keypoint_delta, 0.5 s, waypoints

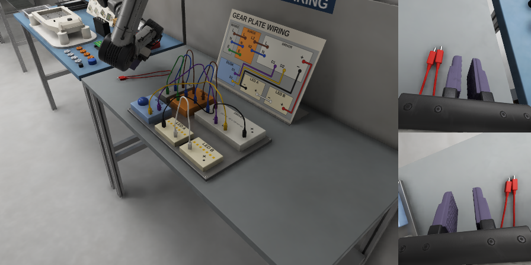R -307 600 1247, -59 75 -30, -46 -1 89, 26. L -367 647 1383, -72 64 -27, -34 0 94, 13. Base. Camera 714, -1 62 79, 100 1 0

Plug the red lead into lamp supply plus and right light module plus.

R514506510492493499494494500 L513510508495495501495495501 B500500500
